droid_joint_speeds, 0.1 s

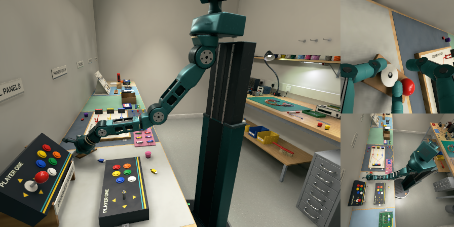R joints 17 31 53 -10 -38 106, 627 -288 45, 21 -81 -55, -77 -49 42, 38, tips 0 -28 152, 21 12 152, -26 15 152. Torso joints 753. Base. Camera 639 679 553, -48 -81 -33, -87 50 4

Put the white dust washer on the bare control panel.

[-0.14, -0.46, 1.09, 0.35, -0.60, -0.49, 0.76, 0.000, 0.000, 0.000, 0.000, 0.000, 0.000, 0.000, 0.000, 0.000, 0.000, 0.000, 0.000, 0.00]
